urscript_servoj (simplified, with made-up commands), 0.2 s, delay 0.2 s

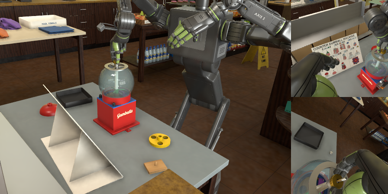R joints 130 15 -140 92 128 -96 170, 436 -202 341, 0 1 -100, -53 -85 -1, 25, tips 15 25 125, 24 65 126, 6 65 126, -10 41 66, -21 39 59. L joints 100 60 -69 113 109 -69 43, 416 128 489, -22 -46 -86, -90 43 0, 96, tips 15 12 123, 21 -106 124, 4 -106 125, -13 -107 122, -28 -104 102. Torso joints 425. Base. Camera 1319 616 722, -73 -53 -43, -60 80 5
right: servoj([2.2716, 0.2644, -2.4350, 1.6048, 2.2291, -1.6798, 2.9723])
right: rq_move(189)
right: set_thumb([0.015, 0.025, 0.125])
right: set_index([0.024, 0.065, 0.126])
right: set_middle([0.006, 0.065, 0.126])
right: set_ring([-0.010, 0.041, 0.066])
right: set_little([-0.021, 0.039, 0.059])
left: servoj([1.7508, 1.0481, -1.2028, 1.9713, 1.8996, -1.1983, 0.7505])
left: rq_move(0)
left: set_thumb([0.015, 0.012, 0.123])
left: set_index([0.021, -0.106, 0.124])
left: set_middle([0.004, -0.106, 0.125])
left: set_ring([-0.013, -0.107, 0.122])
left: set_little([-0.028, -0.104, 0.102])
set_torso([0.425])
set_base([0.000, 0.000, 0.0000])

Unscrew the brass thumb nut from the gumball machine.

right: servoj([2.3177, 0.3459, -2.3492, 1.8478, 1.9154, -1.5977, 2.6871])
right: rq_move(239)
right: set_thumb([0.018, 0.055, 0.113])
right: set_index([0.022, 0.051, 0.121])
right: set_middle([0.005, 0.052, 0.119])
right: set_ring([-0.010, 0.041, 0.062])
right: set_little([-0.021, 0.039, 0.056])
left: servoj([1.7532, 1.0469, -1.2024, 1.9728, 1.8991, -1.1994, 0.7541])
set_base([0.000, 0.000, -0.0001])
